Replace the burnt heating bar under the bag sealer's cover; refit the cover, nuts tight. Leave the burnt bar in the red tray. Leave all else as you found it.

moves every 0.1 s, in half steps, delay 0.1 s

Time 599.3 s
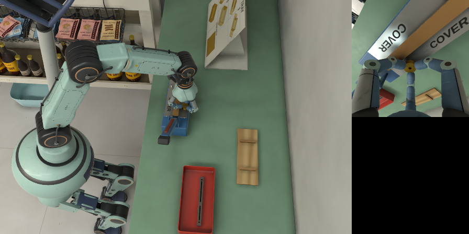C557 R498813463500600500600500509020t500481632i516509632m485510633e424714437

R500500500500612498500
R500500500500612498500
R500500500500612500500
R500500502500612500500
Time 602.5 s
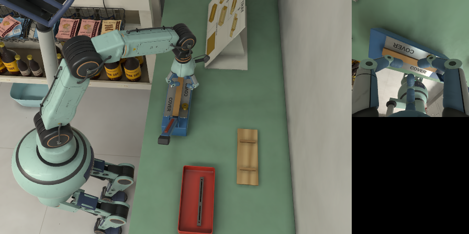C557 R497797482500600500485500401034t500475633i522512633m479513632e422714442

R498500572500390502500
R498506570502390502500
R498510570502388502500
R498516570502390500500
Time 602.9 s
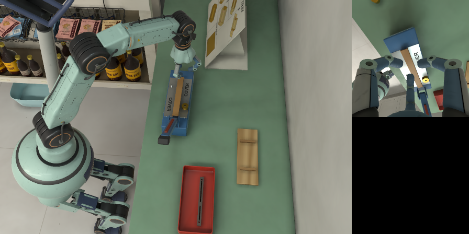C557 R497797497500600500563500423034t500475633i522512633m479512632e426718449

R497522568500390500500
R495528566500390500500
R495534562500390502500
R493538562502388502500
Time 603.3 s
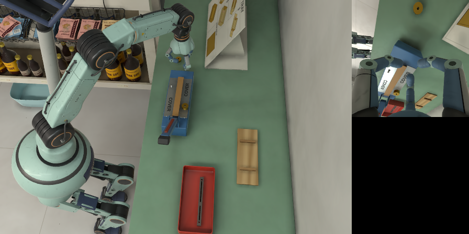C557 R496802512500600499600500494034t500475633i522512633m479512632e430723457

R492540559502390502500
R490544557500390500500
R490546557500390500500
R490548557500396502500
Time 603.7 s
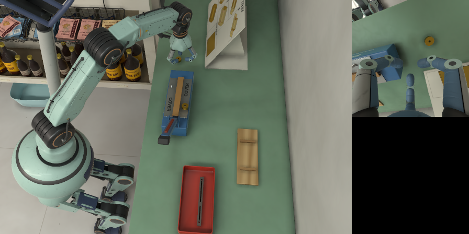C557 R494812525500600499572500570034t500475633i522512633m479512632e433729465

R490552559502410500500
R490554559502430500500
R492542545500458500500
R494526527500484500500
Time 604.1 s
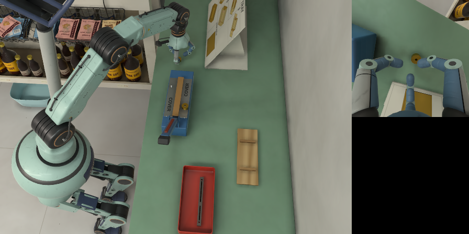C557 R492821536500600500523500597034t500475633i522512633m479512632e435737474

R496512514
hold
hold
hold
R498504498500512500500
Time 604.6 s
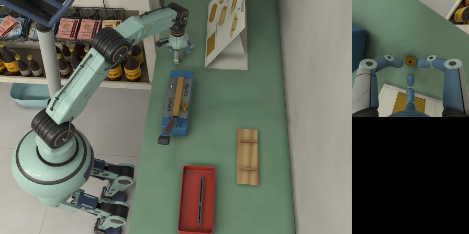C557 R491825540500600500516500599034t500475633i522512633m479512632e436740477

R499510496500524500500
R499518496500528500500
R498522498500528500500
R498520500500516500500
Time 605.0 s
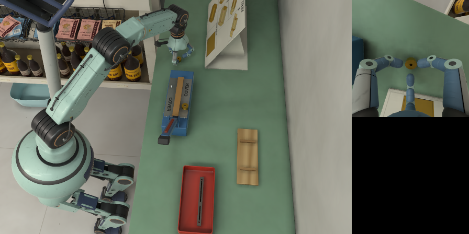C557 R491828539500600500532500595034t500475633i522512633m479512632e436740477

R500516500
R500508500
hold
R500500500
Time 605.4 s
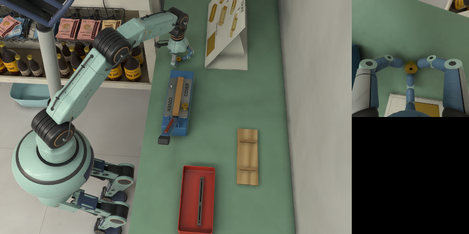C557 R491830539500600500536500593034t500475633i522512633m479512632e437741477

hold
Rt500505500i496498500m504498500
hold
Rt500505500i496498500m504498500
Rt500504500i496498500m504497500
Rt500503500i496498500m504497500
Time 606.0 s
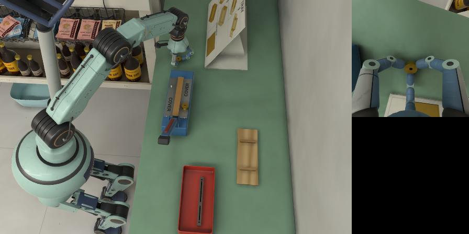C557 R491830539500600500536500593026t500479633i518511633m482511632e437741477

Rt500503500i499500500m499500500
Rt500501498i497498497m503499497
Rt500503496i493496495m507497495
Rt500505495i490494493m510494493
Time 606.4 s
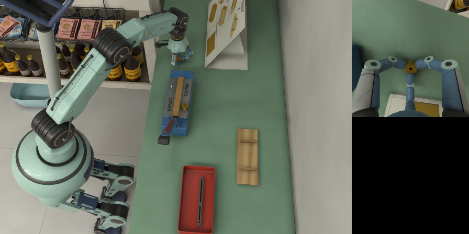C557 R491830539500600500536500593023t500482633i517510633m482510633e437741477

R500498500t500505497i491495495m509495495
R500490500
R498478498500498500500
R495460489500484500500
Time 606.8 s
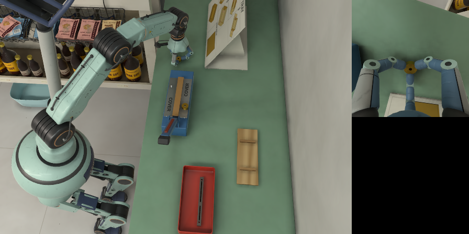C557 R491830539500600500536500593021t500481632i516509632m484509631e436741477

R493444477500466500500
R491440462500436500500
R489446450500412500500
R488454444500402502500
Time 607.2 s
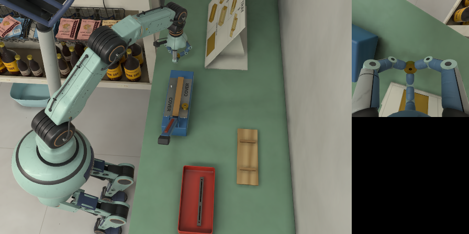C557 R489819534500600500509500600021t500481632i516509632m484509631e433734472

R488460442498398502500
R488462440498396502500
R487464436498394502500
R487470434500396502500
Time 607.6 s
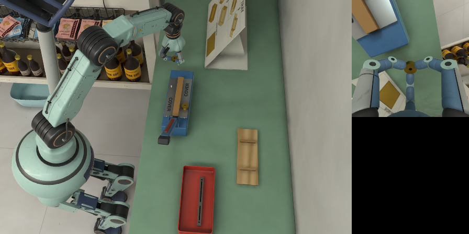C557 R487810522500600500438500579021t500481632i516509632m484509631e428724462

R487476432500396502500
R487486432498398500500
R488496430498398500500
R488506430498410502500
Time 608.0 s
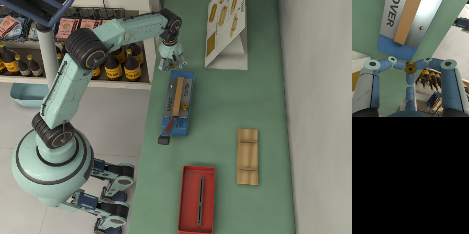C557 R484805507500600500401500514021t500481632i516509632m484509631e422716452

R487514434500430502500
R491516450500458502500
R494512469500482500500
R498506486
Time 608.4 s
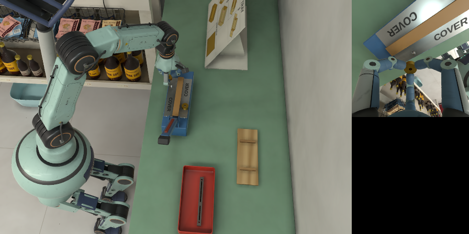C557 R481807493500600500407500463021t500481632i516509632m484509631e418712444

R499502496498500500500
hold
hold
R505500497
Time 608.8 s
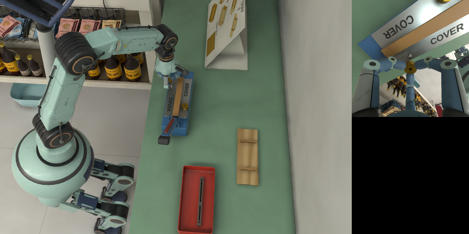C557 R481808491500600500408500460021t500481632i516509632m484509631e418712443

R509502493
R511504493
R511504495
R506506497498500498500
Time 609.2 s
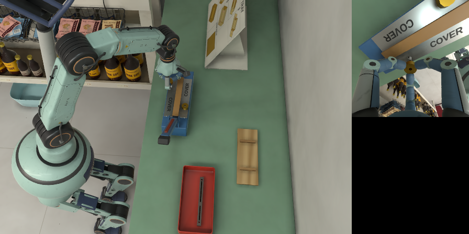C557 R483809490500600500408500461021t500481632i516509632m484509631e418712444

R505508497
R502508498
R502506500
R500508500
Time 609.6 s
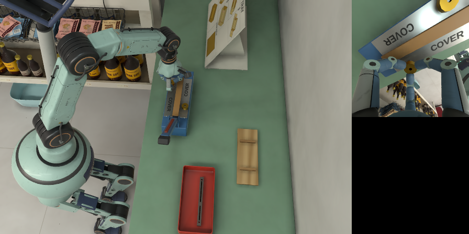C557 R484810490501600499408500461021t500481632i516509632m484509631e419713444

R500508500
R500510500
R500510500
hold
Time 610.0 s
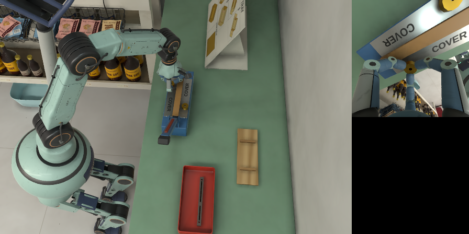C557 R484812490501600499408501461021t500481632i516509632m484509631e420713444

Ri491495494m507496496
hold
hold
R500502500500516500500
R500502500502538500500t500502499i494497496m505498498
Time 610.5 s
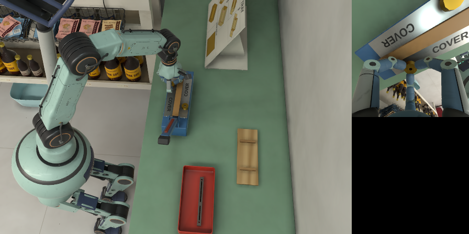C557 R484813490501600499408501462021t500482632i517509632m484509631e420713444

R500502500502568500500
R500502500502594500500t500503499i492496496
R500502500500608500500i493497496
R500500500500608500500t500504498i492497495m506497497
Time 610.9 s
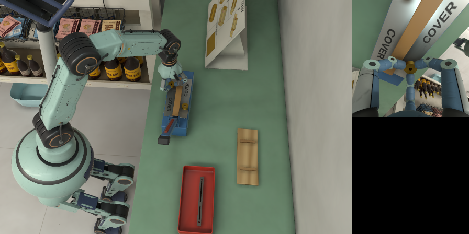C557 R484813490500600500401500517021t500481632i517508632m484509632e420713444

R500500500500610500500t500505498i491496495m507496497
R498502500500610500500t500505497m507496496
R498502500500610498500
R498500500500610498500
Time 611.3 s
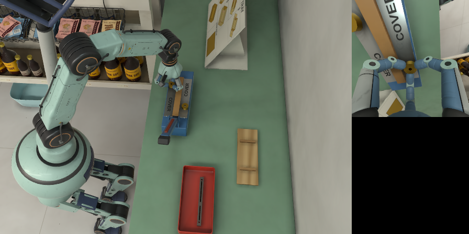C557 R484813490500600500445500583021t500481632i516508632m484508632e420713444

R498500500500610500500
R498500502500608500500
R498500502500608498500
R498500502500608498500
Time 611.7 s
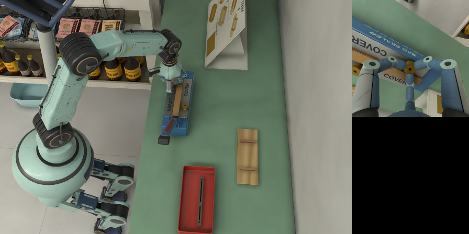C557 R484813490500600500523500597021t500481632i516508632m484508632e420713444

R498500502502610500500
R498500502502610500500
R498500502500608498500
R498500502498610498500
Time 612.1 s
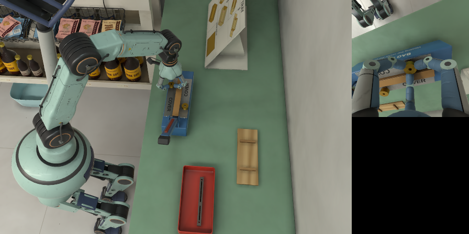C557 R484813489500600500587500549021t500481632i516508632m483508632e420713444

R498500502500608500500
R498500502500608500500
R498500502500608498500
R498500502500608498500
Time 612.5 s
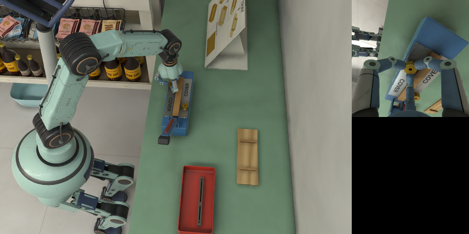C557 R484813489500600500596500471021t500481632i516509632m484509632e420713444

R500500502500610498500
R500500502500610498500
R500500502500610498500
R500500502500608500500
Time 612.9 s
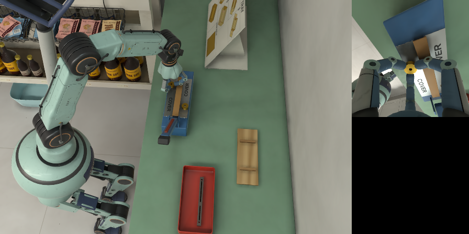C557 R484813489500600500544500410021t500482631i516509632m484509632e420713444

R500500502500608500500
R500500502500610498500
R500500502500610498500
R500500502500600498500
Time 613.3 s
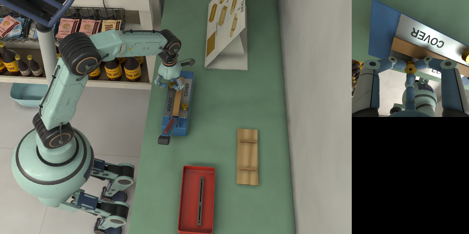C557 R484813489500600500465500406021t500482631i517509632m484509632e420713444

R500500502500564500500
hold
R500500500500504500500
hold
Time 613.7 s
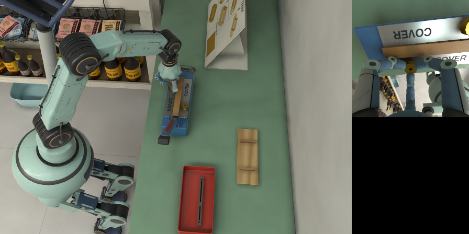C557 R484813490500600500432500427021t500482632i517508632m484509632e420713444

Rt500503499i492497495m506495496
R500500502500498500500t500502499i495499497m503497498
R500500502500492500500t500501500i498499499m501499499
R500500502500478500500t500499500i501500500m499501500
